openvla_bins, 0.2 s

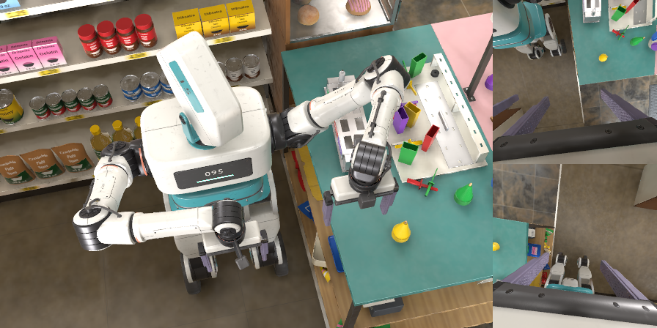R -25 243 1438, 6 50 86, -98 19 -5, 128. L 260 119 1362, 6 50 86, 98 -20 5, 128. Base. Camera 1728, -6 -50 -86

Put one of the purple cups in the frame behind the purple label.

128 128 128 128 128 128 255 129 127 129 128 128 128 255 126 128 127
